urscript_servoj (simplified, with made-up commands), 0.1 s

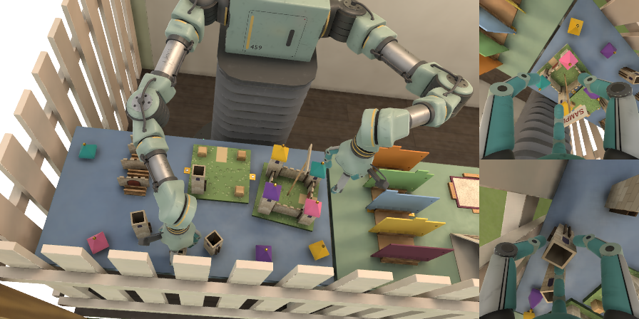R joints 76 21 -76 52 -140 99 4, 674 -218 83, 13 -1 -99, -99 9 -13, 50, tips 0 -32 147, 29 17 147, -29 17 147. L joints 100 38 -85 98 -124 125 -6, 505 198 287, 0 0 -100, 92 -39 0, 68, tips 0 42 147, 36 -21 147, -36 -21 147. Torso joints 391. Base. Camera 952 -149 1129, -49 8 -87, -4 99 11
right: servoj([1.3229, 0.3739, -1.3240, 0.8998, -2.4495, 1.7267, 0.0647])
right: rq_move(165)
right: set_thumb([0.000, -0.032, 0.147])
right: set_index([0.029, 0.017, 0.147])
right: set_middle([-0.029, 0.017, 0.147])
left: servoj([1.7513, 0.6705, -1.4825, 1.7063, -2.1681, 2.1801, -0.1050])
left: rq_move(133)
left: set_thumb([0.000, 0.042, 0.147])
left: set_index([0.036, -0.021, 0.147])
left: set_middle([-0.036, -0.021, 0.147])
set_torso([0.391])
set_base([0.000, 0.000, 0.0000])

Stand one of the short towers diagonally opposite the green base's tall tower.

right: servoj([1.3198, 0.3663, -1.3274, 0.8852, -2.4473, 1.7209, 0.0592])
right: rq_move(194)
right: set_thumb([0.000, -0.026, 0.146])
right: set_index([0.022, 0.013, 0.146])
right: set_middle([-0.022, 0.013, 0.146])
left: rq_move(131)
left: set_thumb([0.000, 0.043, 0.146])
left: set_index([0.037, -0.022, 0.147])
left: set_middle([-0.037, -0.022, 0.147])
set_base([0.000, 0.000, -0.0004])
